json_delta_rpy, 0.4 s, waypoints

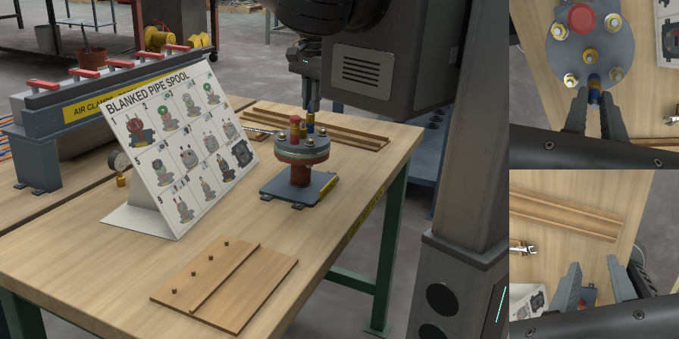R 426 -330 319, 0 0 -100, -75 -66 0, 32. L 329 -21 194, 0 0 -100, 100 -3 0, 16. Base. Camera -416 785 541, 69 -59 -42, -65 -76 0

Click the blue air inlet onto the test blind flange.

{"right": {"position": {"x": 0.0, "y": 0.1, "z": -0.6}}, "left": {"position": {"x": 0.2, "y": -0.1, "z": 1.3}, "grip": 0.25}, "base": {"forward": 0.1, "left": 0.0, "turn_left": 0.0}}
